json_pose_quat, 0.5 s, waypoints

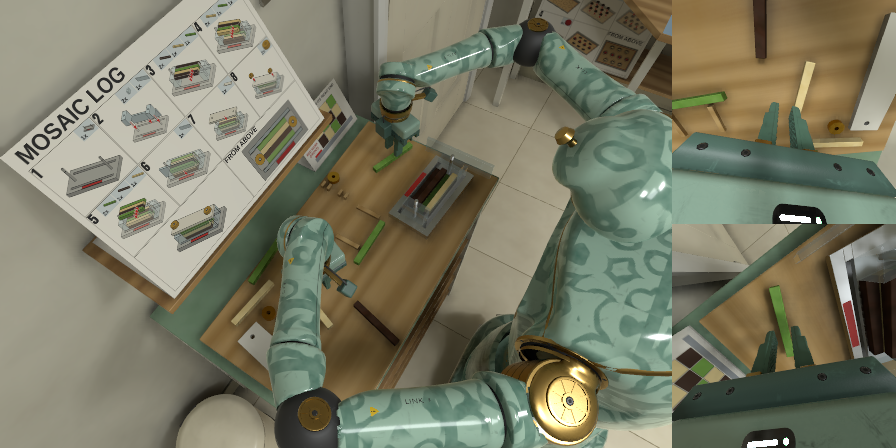R 569 -185 70, 0 0 -100, -95 33 0, 21. L 518 207 88, 0 -1 -100, 39 92 -1, 16. Base. Camera 248 451 972, 32 -38 -87, -84 -54 -7
{"right": {"position": [0.569, -0.185, 0.070], "rotation": [0.000, -0.581, 0.814, 0.000], "gripper": 0.021}, "left": {"position": [0.518, 0.207, 0.088], "rotation": [0.000, -0.197, -0.980, 0.007], "gripper": 0.016}, "base": [0.000, 0.000, 0.000]}

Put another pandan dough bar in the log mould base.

{"right": {"position": [0.569, -0.186, 0.070]}, "left": {"position": [0.524, 0.232, 0.070], "rotation": [-0.001, -0.171, -0.985, 0.003]}}
